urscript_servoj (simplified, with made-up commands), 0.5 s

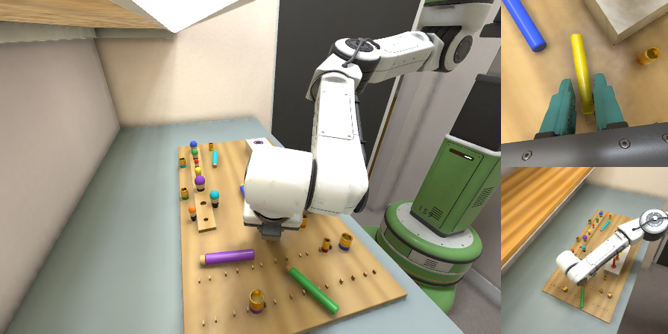R joints -10 87 -111 52 97 -102 -7, 891 216 949, -19 -47 -86, -92 38 0, 24. Torso joints 466. Camera 1030 531 1293, -24 -83 -51, -96 28 1
servoj([-0.1666, 1.5222, -1.9391, 0.9060, 1.6992, -1.7764, -0.1227])
rq_move(190)
set_torso([0.466])

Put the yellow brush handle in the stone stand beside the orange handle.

servoj([-0.1405, 1.5333, -1.9281, 0.9447, 1.7062, -1.7708, -0.1235])
rq_move(255)
